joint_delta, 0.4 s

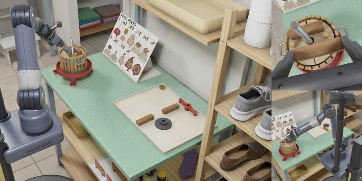R joints -61 24 93 -48 53 90, 403 349 1077, 66 -3 -75, -4 -100 0, 99. Torso joints 523. Base. Camera -313 -1351 2093, 47 66 -59, 82 -57 2

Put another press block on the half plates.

R494542460497497507490 B500500500
